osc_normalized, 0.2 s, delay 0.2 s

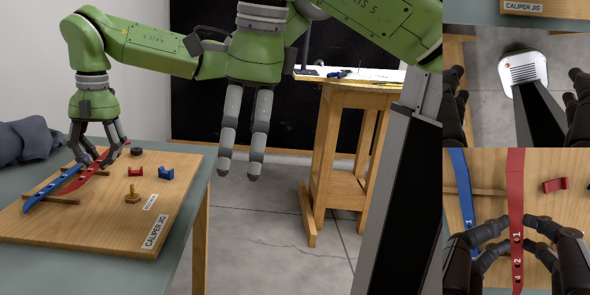R 552 -160 71, 1 0 -100, -98 18 -1, 11, tips 18 -13 145, 18 14 145, -18 14 145, -18 -13 145. L 304 80 194, 6 -10 -99, -23 -97 9, 126, tips 18 74 147, 18 -74 147, -18 -74 147, -18 74 147. Base. Camera 396 509 349, -14 -93 -35, -99 13 4

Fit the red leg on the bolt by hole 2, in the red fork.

[-0.135, 0.031, 0.004, -0.002, 0.004, 0.090, 1.00, 0.000, 0.000, 0.000, 0.000, 0.000, 0.000, 0.000, 0.000, 0.000, 0.000, 0.000, 0.000, -0.003, 0.000, 0.001, 0.000, 0.000, 0.000, -1.00, 0.000, 0.000, 0.000, 0.000, 0.000, 0.000, 0.000, 0.000, 0.000, 0.000, 0.000, 0.000, 0.000, 0.000, 0.000]
